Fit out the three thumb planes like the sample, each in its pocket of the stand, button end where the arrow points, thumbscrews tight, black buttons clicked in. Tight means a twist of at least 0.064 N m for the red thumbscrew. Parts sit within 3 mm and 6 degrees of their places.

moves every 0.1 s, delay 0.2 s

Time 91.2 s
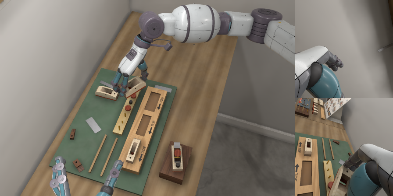C555 R488742439503600493426498432096t521502654i530619657m506617655e614701478 L464677323504483598600500496119t522514652i530370654m506370654e561762220

R524502500497481499500
R523507499497481499500
R521518500497483500500
R519530500497484500500
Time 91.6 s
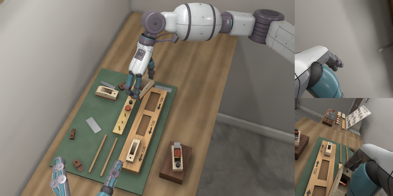C555 R498742439505599491448495415096t521502654i530619657m506617655e616702478 L464677323504483598600500496119t522514652i530370654m506370654e561762220

R515539500498488499500e501512496
R510538499498491499500e500511496
R506530500499495499500
R503518500500498500500
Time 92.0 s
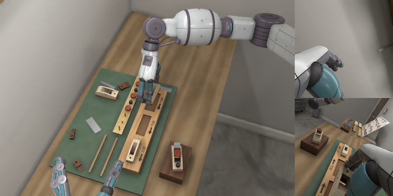C555 R506757438507599488467491406096t521502654i530619657m506617655e617707477 L464677323504483599600500496119t522514652i530370654m506370654e561763220

R501507500
hold
hold
hold
